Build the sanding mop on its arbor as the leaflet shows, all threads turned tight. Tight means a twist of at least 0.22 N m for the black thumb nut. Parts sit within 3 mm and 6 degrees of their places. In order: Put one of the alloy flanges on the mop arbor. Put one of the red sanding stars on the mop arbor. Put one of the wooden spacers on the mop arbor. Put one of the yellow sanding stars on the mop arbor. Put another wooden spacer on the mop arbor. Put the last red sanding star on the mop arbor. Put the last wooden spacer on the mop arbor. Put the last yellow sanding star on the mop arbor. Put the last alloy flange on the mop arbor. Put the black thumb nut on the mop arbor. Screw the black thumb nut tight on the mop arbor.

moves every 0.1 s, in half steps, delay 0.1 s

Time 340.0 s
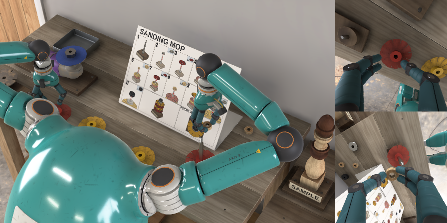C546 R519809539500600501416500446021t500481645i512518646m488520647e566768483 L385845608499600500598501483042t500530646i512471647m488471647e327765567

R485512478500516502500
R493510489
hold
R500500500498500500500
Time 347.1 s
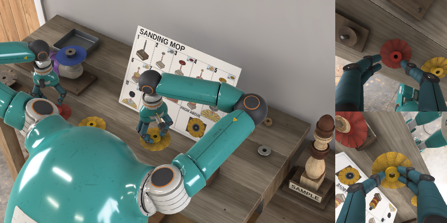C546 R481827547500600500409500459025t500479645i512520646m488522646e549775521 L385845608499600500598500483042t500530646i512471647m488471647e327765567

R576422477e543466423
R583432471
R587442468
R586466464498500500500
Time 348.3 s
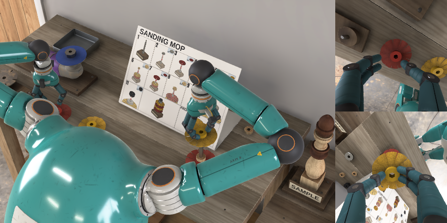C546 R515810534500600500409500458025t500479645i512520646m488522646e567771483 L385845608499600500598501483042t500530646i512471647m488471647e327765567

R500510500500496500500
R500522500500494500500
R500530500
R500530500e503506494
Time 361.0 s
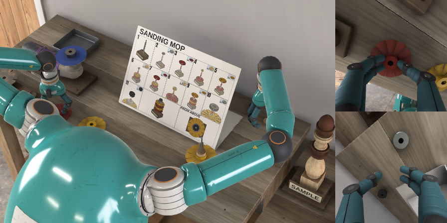C546 R570843574500600500409500458038t500472645i512527646m488527646e565790499 L389856607500600500599500484025t500522645i512479646m488479646e329767574

L508486497
L519470495500502500500
L540462490500504500500
L563460483500506500500
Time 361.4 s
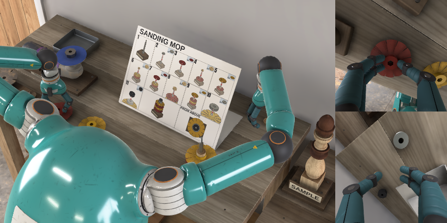C546 R570843574500600500409500458038t500472645i512527646m488527646e565790499 L390853606500600500599500483025t500522645i512479646m488479646e330767574

L580456475500508500500
L589454470500508500500
L594456465498510500500
L594456461498510500500
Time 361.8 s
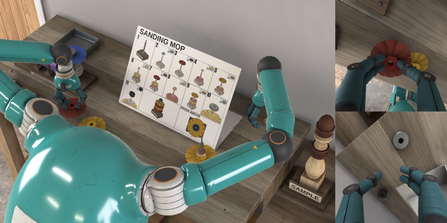C546 R570843574500600500409500458038t500472645i512527646m488527646e565790499 L407844601500600500598500478025t500522645i512479646m488479646e336769585

L592458461500508500500
L593460459500508500500e591506572
L593460457498510500500e604498563
L593460457498510500500
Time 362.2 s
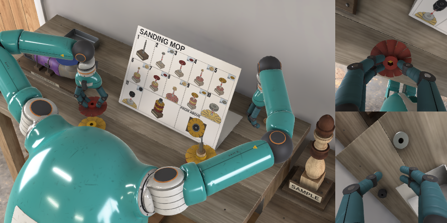C546 R570843574500600500409500458038t500472645i512527646m488527646e565790499 L427834593499600500596501471025t500522645i512479646m488479646e354773602

L591464454500508498500
L592464453500508498500
L592464451498510500500
L591466446498510500500e620482509
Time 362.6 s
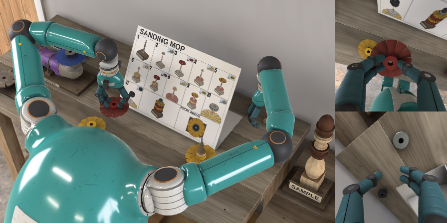C546 R570843574500600500409500458038t500472645i512527646m488527646e565790499 L447826583500600500594501465025t500522645i512479646m488479646e379772612

L591466446500508498500e616474496
R500500500 L589468446500508498500e611476488
L589470444500510500500e608480481
L589472442500510500500e607480471
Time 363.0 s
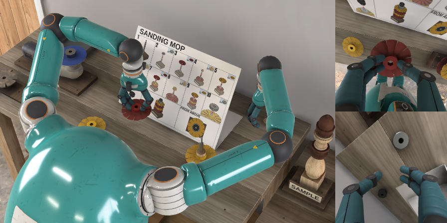C546 R570842574500600500409500458038t500472645i512527646m488527646e565790499 L467818571500600500591500459025t500522645i512479646m488479646e405767612

L587470440500508498500
L585472439498508498500
L585476439498510500500
L586478438500510500500
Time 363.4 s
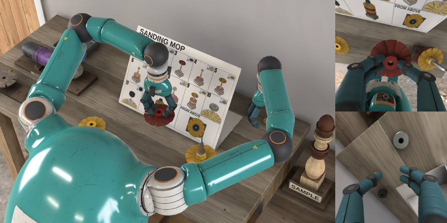C546 R570843574500600500409500458038t500472645i512527646m488527646e565790499 L486812559499600500588501453025t500522645i512479646m488479646e428763604

L586480434500508498500
L582482433500508498500
L576488438500508498500
L564496445500508498500
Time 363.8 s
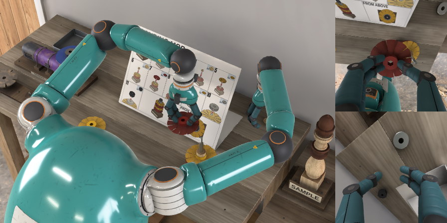C546 R570843574500600500409500458038t500472645i512527646m488527646e565790499 L505807544499600500585501447025t500522645i512479646m488479646e447761590

L549504456500506498500
L531510470498504500500
L514508486
L505504497500500498500
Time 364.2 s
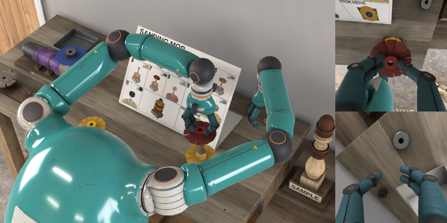C546 R570843574500600500409500458038t500472645i512527646m488527646e565790499 L516808535499600500582501443025t500522645i512479646m488479646e457761578

hold
hold
L498512500
L498524500
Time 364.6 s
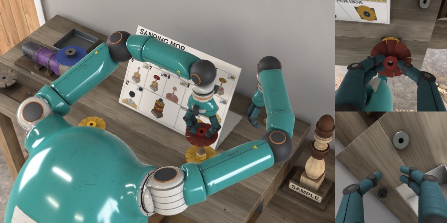C546 R570843574500600500409500458038t500472645i512527646m488527646e565790499 L516808534500600500582500443025t500522645i512479646m488479646e457761578

L498530500
L500530500
L500530500
L500530500
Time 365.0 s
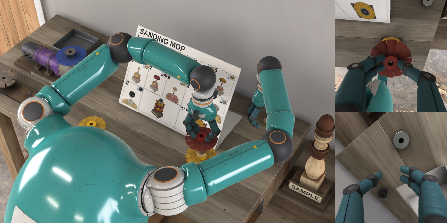C546 R570843574500600500409500458038t500472645i512527646m488527646e565790499 L516814534500600500582500443025t500522645i512479646m488479646e458764579

L500532500
L500532500
L500534500e499512506
L498536500e499512506
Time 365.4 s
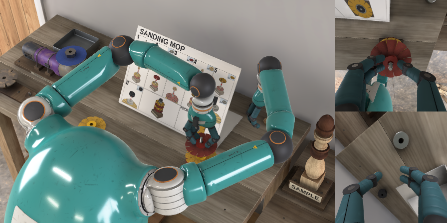C546 R570843574500600500409500458038t500472645i512527646m488527646e565790499 L516821534500600500582500443025t500522645i512479646m488479646e458768581

L500530500
L500520500
L500512500
hold
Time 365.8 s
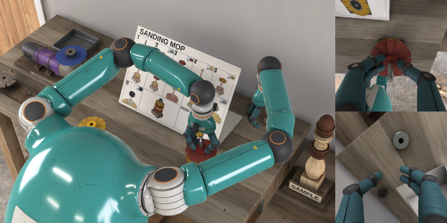C546 R570843574500600500409500458038t500472645i512527646m488527646e565790499 L516828534500600500582500443025t500522645i512479646m488479646e459770581

hold
L500498500t500490497i500507498m500507498
Lt500497499i500502499m500502499
L500498500t500501500i500499500m500499500
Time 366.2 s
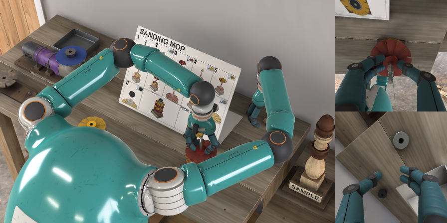C546 R570843574500600500409500458038t500472645i512527646m488527646e565790499 L516828534500600500582500443026t500522645i512479646m488479646e459771581

R500500502500498500500 L500496500t500502500i500498500m500498500
R504498513500490500500 L500494500t500503500i500497500m500497500
R511498524500482500500 L500490500t500504500i500496500m500496500
R517504535500474500500 L500472500t500506500i500494500m500494500
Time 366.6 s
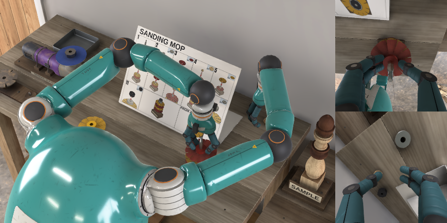C546 R571842576500600500411500454038t500472645i512527646m488527646e565790500 L516827534500600500582500443031t500525645i512476646m488476646e459770581

R522512544500466500500 L500450502500504500500
R524518544500464500500 L497428508500510500500t500503500i500497500m500497500
R520520541500468500500 L495414518500512500500
R516518533500474500500 L485412534500514500500
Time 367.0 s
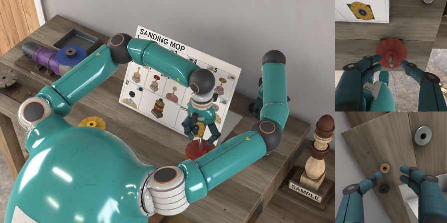C546 R575845584500600500425500434038t500472645i512527646m488527646e559791510 L516815535500600500579500439041t500530645i512471646m488471647e457765580

R511514522500480500500 L474422555500516500500
R507508511 L461446573500516500500
R503502505500496498500 L449468586500516500500
R502500500 L443488591500516500500
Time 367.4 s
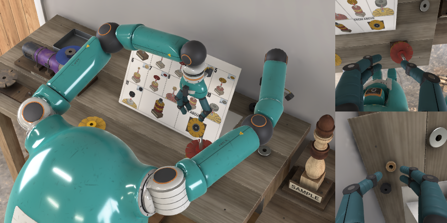C546 R577848588500600500433500425038t500472645i512527646m488527646e554792517 L509800548500600500572500430041t500530645i512471646m488471647e450759586

L441498590500516500500e423494558
L441502589500516500500e416488551
L437502586500516500500e419500547
L435506586502516502500e421514545
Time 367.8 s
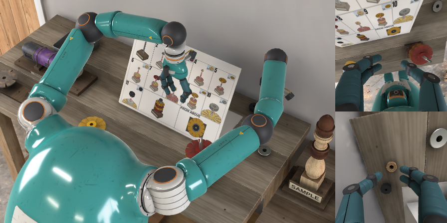C546 R577848588500600500434500425038t500472645i512527646m488527646e554792517 L496799568501600499562499422041t500530645i512471646m488471647e433758599

L435504586502516500500e422516539
L435504586500516500500e421516533
L434504583500516502500
L432502581502518502500e417506518
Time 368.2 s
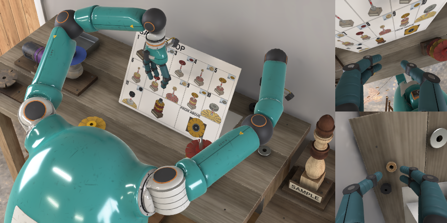C546 R577848588500600500434500425038t500472645i512527646m488527646e554792517 L481800586501600499552499415041t500530645i512471646m488471647e415762608

L430500581502518500500e414496510
L430500581500516500500e416502506
L430500581500516500500
L428500581500516502500
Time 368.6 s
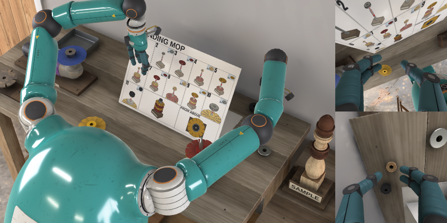C546 R577848588500600500434500425038t500472645i512527646m488527646e554792517 L466801604501600499541499409041t500530645i512471646m488471647e397763611

L428500579502516500500
L433504573502514500500
L440506564500514500500
L455514548500512502500
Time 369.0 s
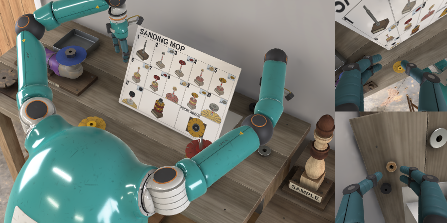C546 R577848588500600500434500425038t500472645i512527646m488527646e555792517 L451801620501600500531499405041t500530645i512471646m488471647e382767611

L469518532500508502500
L486514516
Le492496497
L500500498502500500500
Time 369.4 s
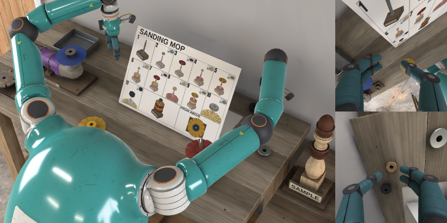C546 R577848588500600500434500425038t500472645i512527646m488527646e555792517 L445804626500600499526499403042t500530645i512471646m488471647e376769610

hold
L500500500
R500502500t500503500i500498500m500498500
R502516500500502500500
R504532499
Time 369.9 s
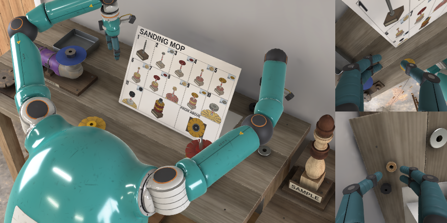C546 R577848588500600500434500425038t500472645i512527646m488527646e554792517 L445804626500600500526500403042t500530645i512471646m488471647e376768610

R504540499500504500500t500503499i500497499m500497499
R502536500t500502500i500497500m500497500
R500530500t500509500i500490500m500490500
R500520500t500502500i500498500m500498500
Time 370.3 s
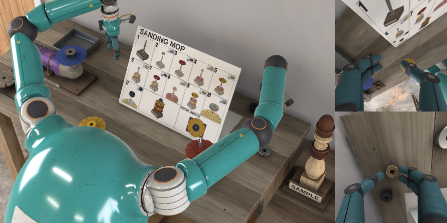C546 R578855588500600500432500427031t500476645i512524646m488524646e554796517 L445804626500600500526500403042t500530645i512471646m488471647e376768610

R500510500t500501500i500498500m500499500
Rt500500501i500499500m500499500
Rt500506499i500495499m500495499
Rt500511497i500491498m500491498
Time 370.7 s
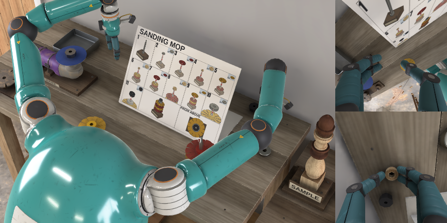C546 R578858588500600500432500427026t500478645i512520646m488521646e554798517 L445804626500600500526500403042t500530645i512471646m488471647e376768610

Rt500513495i500490497m500489497
hold
R500498500t500509497i500494498m500493498
R497484495500502500500
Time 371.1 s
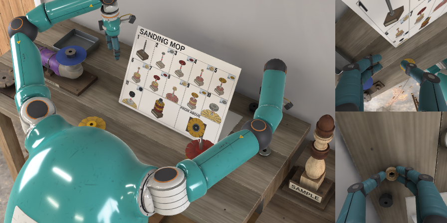C546 R578858588500600500432500427022t500480645i512518646m488519646e554798517 L445804626500600500526500403042t500530645i512471646m488471647e376768610

R492466489
R478452471500506500500e532472458
R466444453500510500500e541466437
R456438439500510502500i500493498m500492498
